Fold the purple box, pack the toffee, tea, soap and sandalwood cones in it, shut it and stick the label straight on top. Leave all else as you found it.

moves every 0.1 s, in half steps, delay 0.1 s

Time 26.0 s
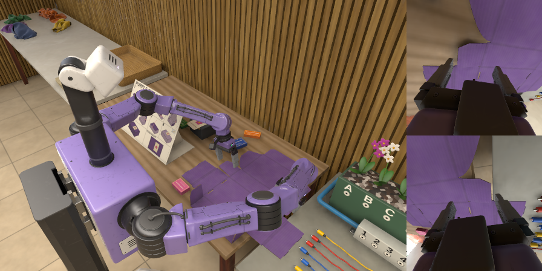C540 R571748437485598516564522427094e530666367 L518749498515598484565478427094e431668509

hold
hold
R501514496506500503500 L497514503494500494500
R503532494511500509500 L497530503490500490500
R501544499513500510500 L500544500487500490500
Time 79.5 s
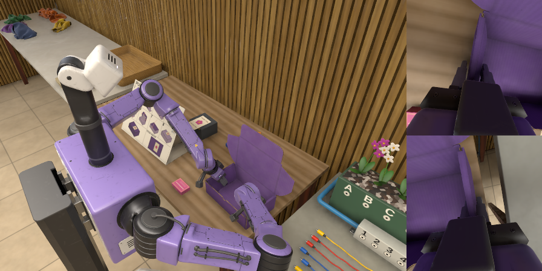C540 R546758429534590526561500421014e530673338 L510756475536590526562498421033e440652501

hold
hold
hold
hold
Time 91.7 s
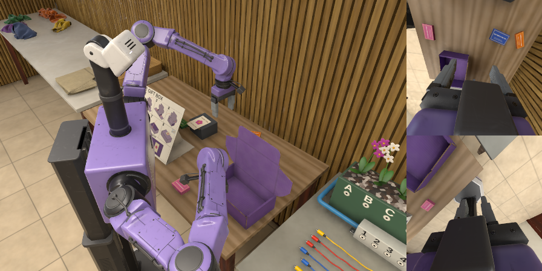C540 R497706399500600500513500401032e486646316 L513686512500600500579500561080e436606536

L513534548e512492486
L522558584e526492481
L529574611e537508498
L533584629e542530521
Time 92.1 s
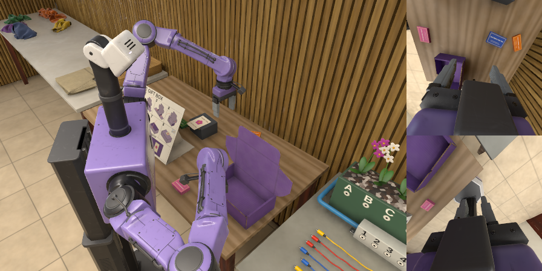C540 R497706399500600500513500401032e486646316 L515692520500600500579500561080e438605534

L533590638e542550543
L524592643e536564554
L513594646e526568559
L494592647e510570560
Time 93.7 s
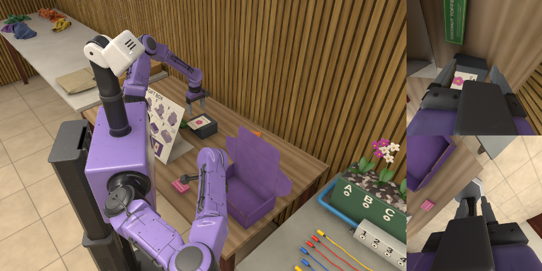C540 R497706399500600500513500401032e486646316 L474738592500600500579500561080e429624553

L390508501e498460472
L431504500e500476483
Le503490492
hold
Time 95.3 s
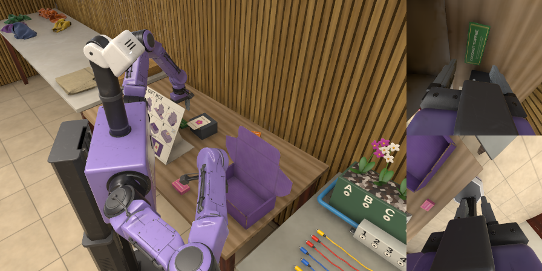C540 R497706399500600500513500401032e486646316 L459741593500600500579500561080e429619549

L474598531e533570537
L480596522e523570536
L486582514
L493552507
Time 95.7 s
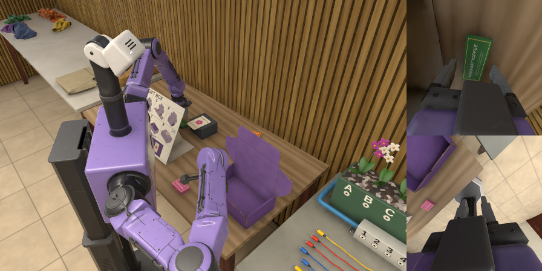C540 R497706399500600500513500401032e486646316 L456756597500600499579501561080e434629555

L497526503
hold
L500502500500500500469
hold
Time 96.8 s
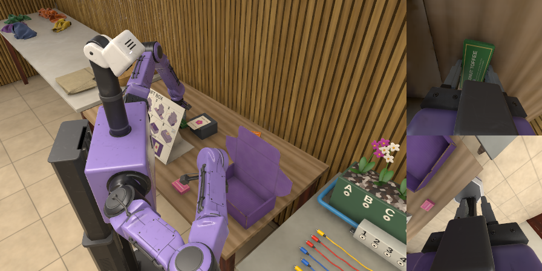C540 R497706399500600500513500401032e486646316 L455760598500600500579500561055e435634557

L573402535500518500500
L608408552500528500500
L629418562500534500500
L642426558500538500500e537532506
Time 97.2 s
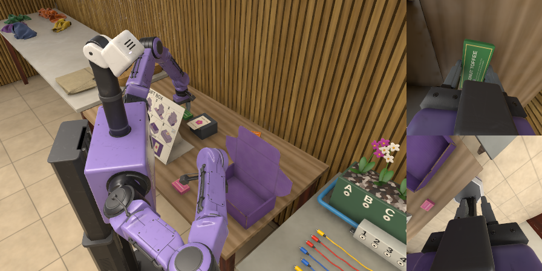C540 R497706399500600500513500401032e486646316 L464746602500600500584500554055e437628554

L643428540501542499500
L626436484501548499500
L601446426501552499500
L563464373501550499500
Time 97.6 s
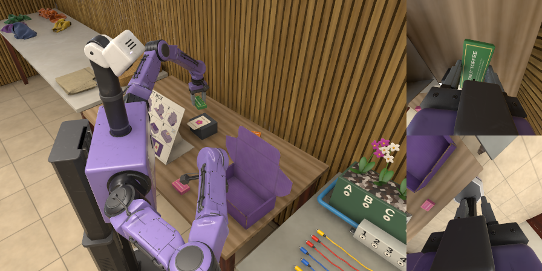C540 R497706400500600500513499401032e486646316 L489734607500600500595500530055e445630553

L533478344500544500500e498420449
L508490329499540499500
L498494325497538500500
L494498323497536500500
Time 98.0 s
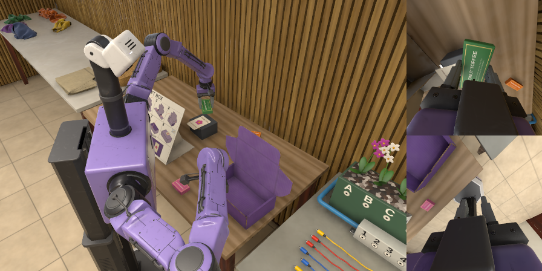C540 R497706399500600500513500401032e486646316 L495730586500600501600500508055e445620546

L494498323499536501500e506440436
L492498322499536501500
L492498322499536501500
L491498323497536500500
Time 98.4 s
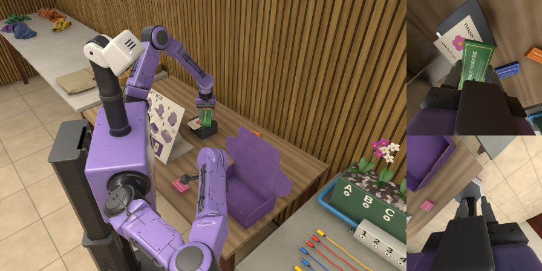C540 R497706399500600500513500401032e486646316 L494730558500600501599500487055e446609536

L494498323497536500500e521464427
L494498323497536500500e524468424
L494500323499536501500e527474419
L495500322499536501500e531480414
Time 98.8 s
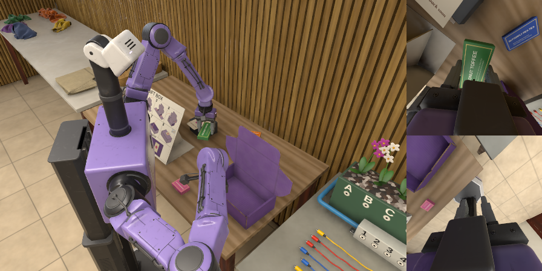C540 R497706399500600500513499401032e486646316 L494729530500600501594500467055e450603523

L501502325497536500500e536486413
L516504326497538500500e543496415
L534508331497538500500e553510419
L561514339497538500500e564526428
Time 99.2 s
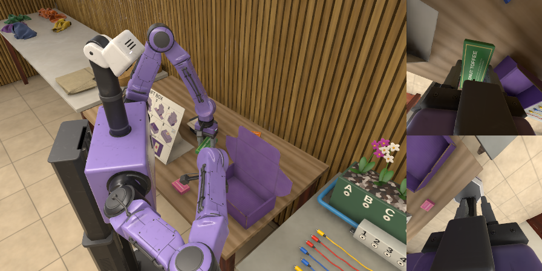C540 R497706399500600500513500401032e486646316 L494729502500600501586500448055e456600508

L584518350497538500500e572540436
L605522363497538500500e579554446
L614524379497536500500e580562456
L605522402496530499500e570560466
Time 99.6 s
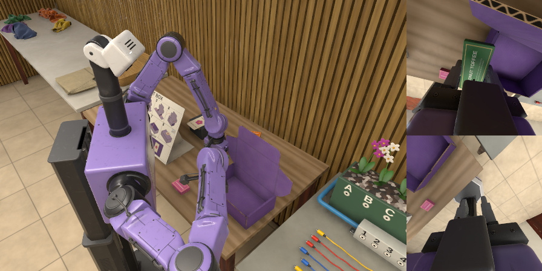C540 R497706399500600500513500401032e486646316 L505732478499600501573501431055e467605496

L584518425497522497500e553550474
L553510454497514497500
L527504477
L511500492
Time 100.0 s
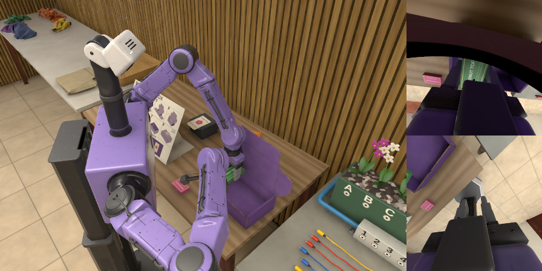C540 R498706399500600500513500401032e486646316 L520735465500600500562501421055e476614491

L504500499500500500500
hold
hold
hold
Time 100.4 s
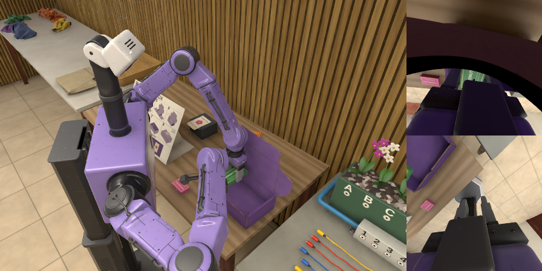C540 R497706399500600500513500401032e486646316 L521736464500600500561500421055e477614491

L500520500
L500542500
L500570500
L501586499
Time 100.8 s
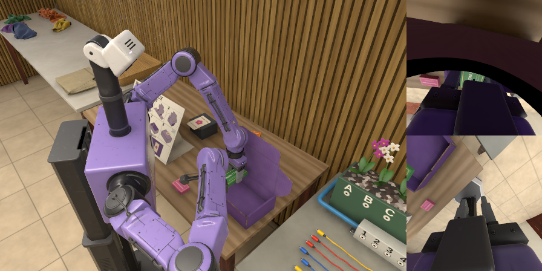C540 R497706399500600500513500401032e486646316 L521739464500600500561500421055e480618490

L500592500
L500588500
L499574499
L500558500499502499514
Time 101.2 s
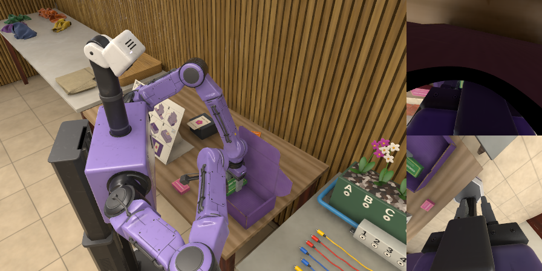C540 R497706399500600500513500401032e486646316 L521754464499600500561500421055e486627486

L500536500
hold
hold
hold
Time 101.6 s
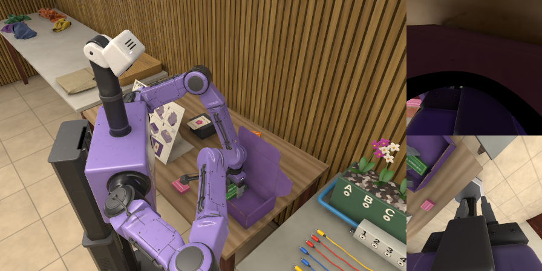C540 R497706399500600500513500401032e486646316 L521760464500600500560500420069e488631485

hold
L499474499
L500444500
L500404500e463432525
L494380506500500500515e448416536
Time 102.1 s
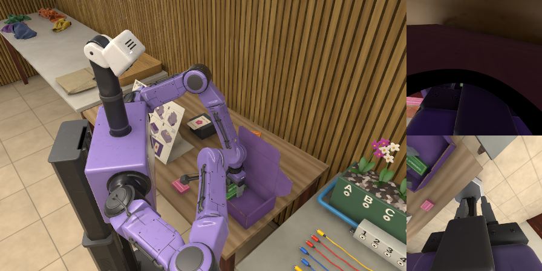C540 R497706399500600500513500401032e486646316 L521755463500600499560499420069e485625486

L477378528e437410550
L455394557501502501500e428414564
L432424588501506501500
L414452610
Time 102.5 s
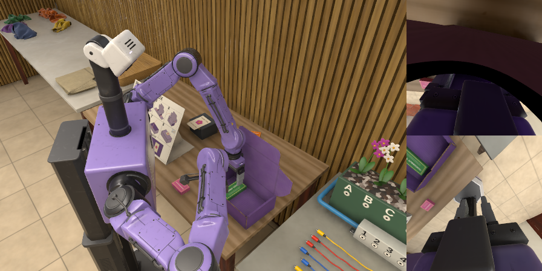C540 R497706399500600500513500401032e486646316 L518737469501600500560499420084e474611495

L406470621501508501500
L403478627501508501500
L407480631500508503500
L417484636500508503500e416476595
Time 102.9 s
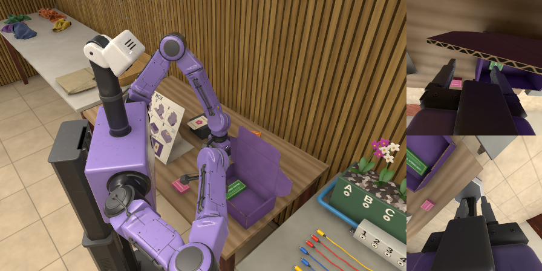C540 R497706399500600500513500401032e486646316 L505731485501600500557500418084e465605504

L442488642500508503500e423494602
L473496645501508501500e439512601
L521508640501508501500e473532593
L564520630501508501500e507552582
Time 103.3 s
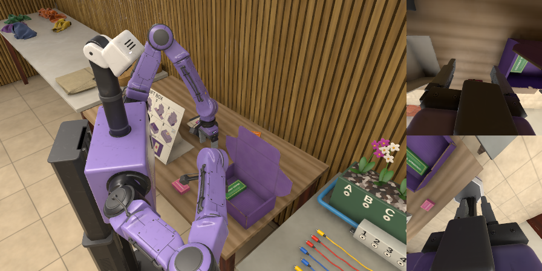C540 R497706399500600500513500401032e486646316 L495729507501600499553499415084e452603520

L597530615501508501500e538568569
L617536604501506501500e554578556
L623538593503506500500e564584544
L621536583503506500500
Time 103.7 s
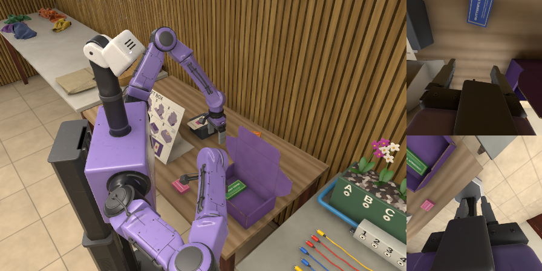C540 R497706399500600500513500401032e486646316 L511733528500600499549499413084e458616535

L603532567
L582526551501504499500
L550516532
L527508516
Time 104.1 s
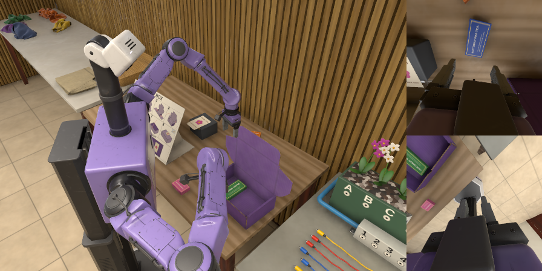C540 R497706399500600500513500401032e486646316 L525738538499600500547500412084e465625537

hold
L503500503
hold
hold
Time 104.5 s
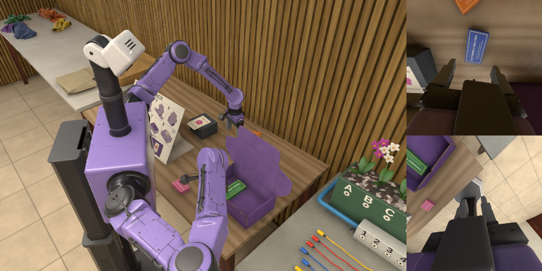C540 R497706399500600500513500401032e486646316 L529739540500600500546500411084e467627537

hold
L508528503
L515556507
L521586510
L524600513
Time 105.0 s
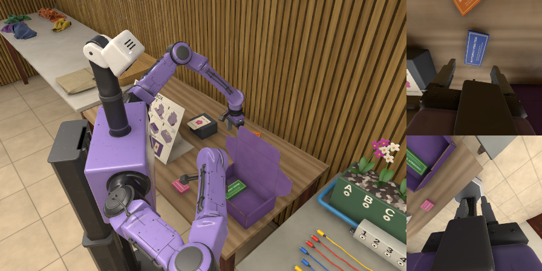C540 R497706399500600500513500401032e486646316 L530742540500600500546500411084e469629537

L518596510e535574502
L510582504
L504554501
hold
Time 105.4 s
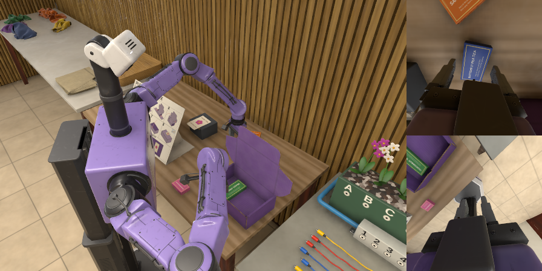C540 R498706399500600500513500401032e486646316 L533757542499600500546500411084e475641537

hold
L500502500500502500469
hold
L500500500500500500500
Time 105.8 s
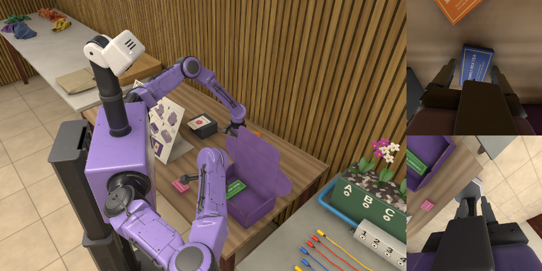C540 R497706399500600500513500401032e486646316 L533760542500600500546500411073e476644537

hold
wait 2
Le494508511
Le483516525
Le471524539
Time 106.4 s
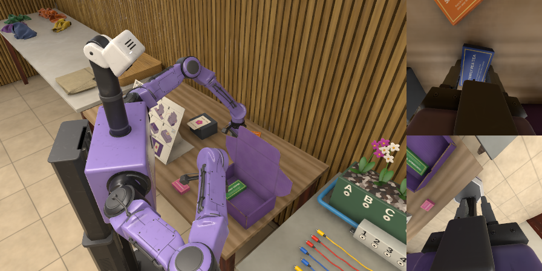C540 R497706399500600500513500401032e486646316 L533760542500600500546500411057e476644537

Le465536547
Le462540547
Le461546546
Le470540535
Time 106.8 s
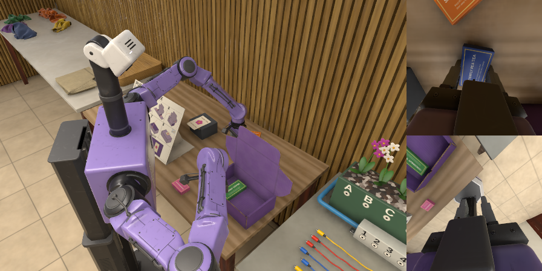C540 R497706399500600500513500401032e486646316 L533761542500600500546500411057e470651546

hold
hold
hold
hold
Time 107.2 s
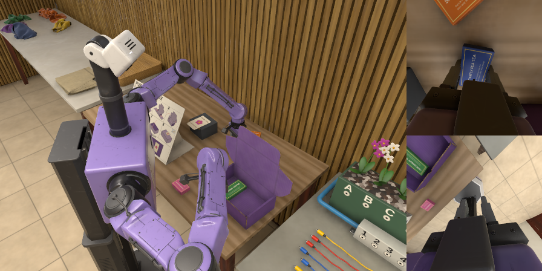C540 R497706399500600500513500401032e486646316 L533760542500600500546500411057e468654548

hold
L499472499
L493442496
L466412485e446448527
L436398470500498500500
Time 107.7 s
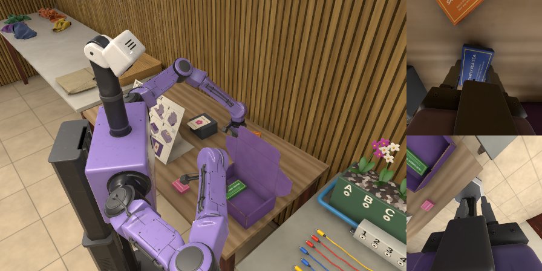C540 R498706399500600500513500401032e486646316 L533757542500600500546500411057e466651549

L403398454500496500500
L382408438499494501500e386452540
L373426422499494501500e389468535
L370440408500494503500e399484528
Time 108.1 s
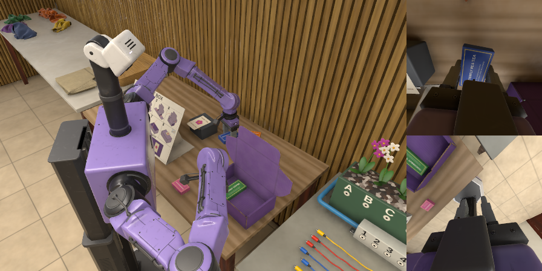C540 R497706399500600500513500401032e486646316 L518740535501600500548500412057e446641557

L375456393500494503500
L382468380500494503500
L404478365500494503500e499466487
L435486354500494503500e554448464
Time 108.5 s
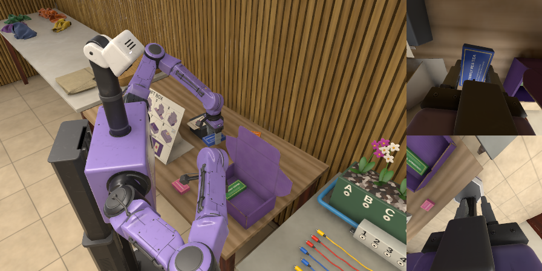C540 R497706399500600500513500401032e486646316 L501733520501600500551500414057e437639559

L482494348499492501500e609436434
L527500346e645442408
L565506349496494501500e655462393
L589510353496494501500e649486384
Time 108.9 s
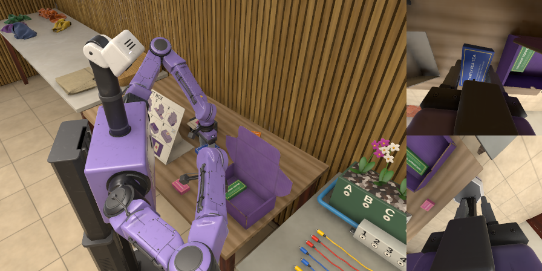C540 R497706399500600500513499401032e486646316 L495731498501600502554501416057e450629550

L602512358e633504381
L606512359496494499500e618518381
L607512361496494499500e604530380
L609512362e592538379
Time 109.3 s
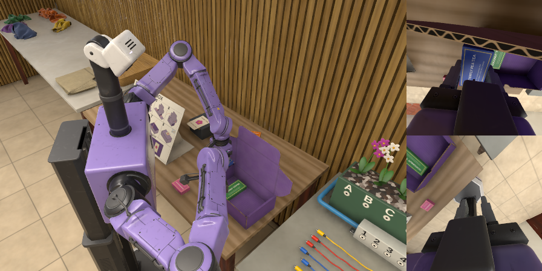C540 R497706399500600499513499401032e486646316 L510733476499600501557501418057e473628531

L609512365497494500500e579546380
L604510372e566552384
L588508390497496497500e550550402
L568506412497496497500
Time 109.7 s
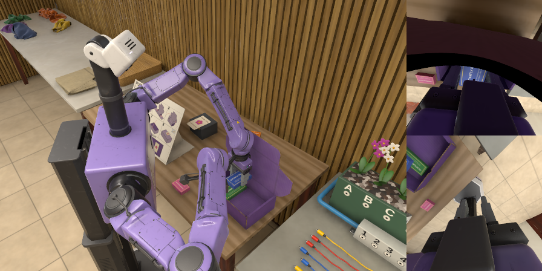C540 R497706399500600500513500401032e486646316 L529735453499600501559501420057e488636508

L541504444
L520502472
hold
hold
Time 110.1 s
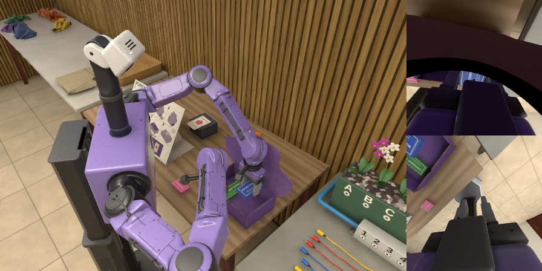C540 R497706399500600500513500401032e486646316 L536735444500600500561500420057e491639502

hold
hold
L500520500
L500544500
L500572500
